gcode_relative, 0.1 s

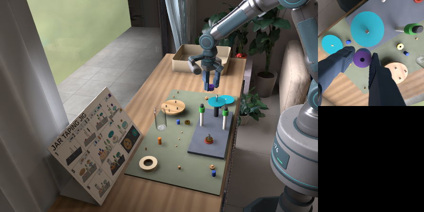R 442 -276 174, 1 -1 -100, 94 33 1, 36. Base. Camera 677 841 856, 1 -82 -57, -100 4 -8

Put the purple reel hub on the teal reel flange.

G91 G1 X-6.7 Y12.9 Z2.4 A0.0 B0.0 C0.0 S26.3
